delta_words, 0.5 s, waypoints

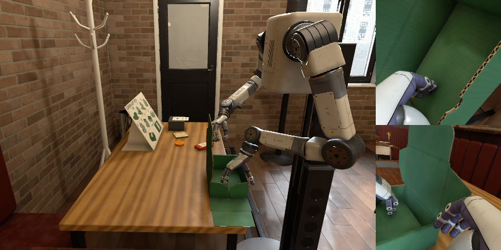R 171 481 1167, 10 83 -56, -75 -31 -58, 45, tips 15 17 124, 21 77 126, 4 77 125, -13 77 122, -27 80 109. L 217 584 914, 18 94 -29, 96 -24 -17, 96, tips 15 12 123, 21 -106 124, 4 -106 125, -13 -107 122, -28 -104 102. Base. Camera 1413, 0 33 95, 100 0 0

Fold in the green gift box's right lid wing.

R left 21 up 1 away 22 tipnear 12 cw 13 tipright 12 open 1t500500500i500499500m500500500r500500500l500500500 L right 1 down 11 near 2 tipnear 1 tipright 3t500500500i509491496m499498500r500501500l500500500 B500500500
